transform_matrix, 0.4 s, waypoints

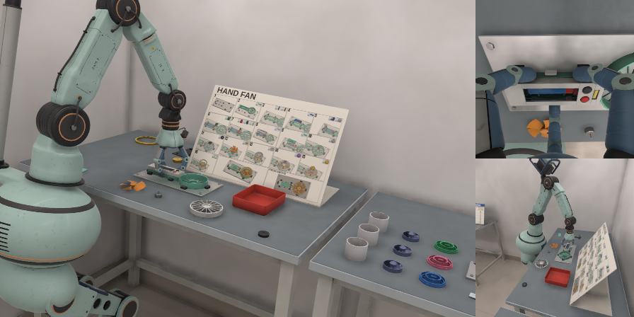R 323 -119 28, -2 -1 -100, -51 -86 2, 57, tips 0 -36 141, 31 17 141, -33 19 141. Base. Camera -1092 -1137 646, 84 44 -30, 49 -87 9
matrix: 0.862 -0.506 -0.023 0.323 -0.506 -0.863 -0.010 -0.119 -0.014 0.020 -1.000 0.028; gripper: 0.057; thumb: 0.000 -0.036 0.141; index: 0.031 0.017 0.141; middle: -0.033 0.019 0.141
base: 0.000 0.000 0.000

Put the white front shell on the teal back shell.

matrix: 0.863 -0.505 -0.021 0.323 -0.506 -0.863 -0.010 -0.119 -0.013 0.019 -1.000 0.031; thumb: 0.000 -0.037 0.142; middle: -0.033 0.019 0.142
